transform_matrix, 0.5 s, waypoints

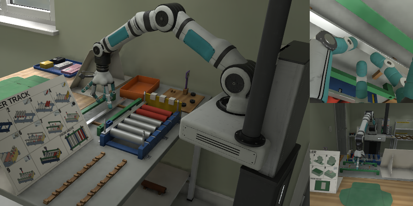R 733 -20 80, -1 0 -100, -17 -99 1, 29, tips 0 -23 146, 113 -37 129, 13 18 147, -13 19 146, -106 -34 136. Base. Camera -289 1046 756, 51 -75 -42, -81 -58 7
matrix: 0.985 -0.172 -0.006 0.733 -0.172 -0.985 -0.004 -0.020 -0.005 0.005 -1.000 0.080; gripper: 0.029; thumb: 0.000 -0.023 0.146; index: 0.113 -0.037 0.129; middle: 0.013 0.018 0.147; ring: -0.013 0.019 0.146; little: -0.106 -0.034 0.136
base: 0.000 0.000 0.000

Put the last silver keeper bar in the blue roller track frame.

matrix: 0.489 -0.872 -0.002 0.718 -0.872 -0.489 -0.004 -0.025 0.002 0.003 -1.000 0.063; thumb: 0.000 -0.022 0.146; index: 0.113 -0.036 0.130; ring: -0.012 0.018 0.147; little: -0.110 -0.035 0.132
